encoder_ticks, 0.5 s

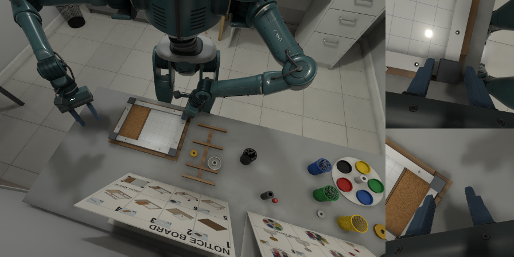R joints 79 84 -96 119 -100 51 2, 417 -327 152, 34 24 -91, 57 -82 0, 46. L joints 79 32 -120 121 -116 44 -4, 283 31 44, -7 -37 -93, -98 18 0, 46. Torso joints 434. Base. Camera 732 98 775, -45 -3 -89, -9 100 1
2950,3002,952,3406,906,2628,2073,46,2951,2408,684,3422,726,2546,2004,46,434,0,0,2048

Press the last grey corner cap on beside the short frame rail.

2948,3002,951,3405,904,2626,2073,46,3089,2499,725,3532,883,2599,1944,70,435,0,0,2048
